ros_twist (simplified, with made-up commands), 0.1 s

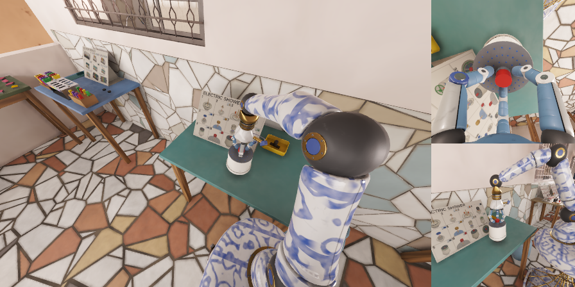R 467 202 993, -1 0 -100, -56 83 0, 38, tips 0 -27 147, 23 13 146, -24 14 147. Base. Camera 14 177 1528, 63 22 -75, 33 -94 0

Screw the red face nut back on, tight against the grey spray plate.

twist: {linear: {x: 0.000, y: 0.000, z: 0.000}, angular: {x: 0.00, y: 0.00, z: 2.03}}
gripper: {position: 0.038}
thumb: {thumb_x: 0.000, thumb_y: 0.000, thumb_z: 0.000}
index: {index_x: 0.000, index_y: 0.000, index_z: 0.000}
middle: {middle_x: 0.000, middle_y: 0.000, middle_z: 0.000}
cmd_vel: {linear: {x: 0.000, y: 0.000}, angular: {z: 0.00}}
